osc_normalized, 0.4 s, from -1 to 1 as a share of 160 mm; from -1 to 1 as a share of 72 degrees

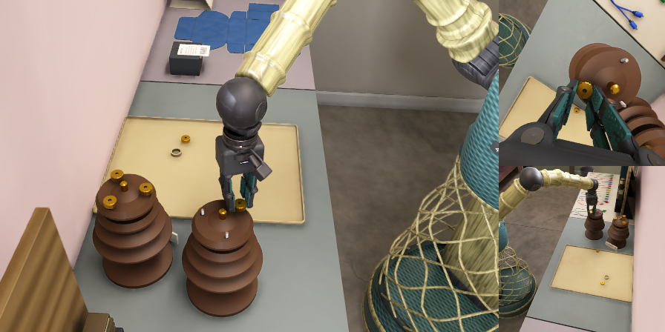R 861 -140 1065, 0 1 -100, 98 -19 0, 25. Base. Camera 1189 421 1765, -38 -62 -69, -87 49 5

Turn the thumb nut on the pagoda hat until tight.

[-0.059, 0.050, -0.002, -0.002, -0.002, -0.711, 0.64, 0.000, 0.000, 0.000]
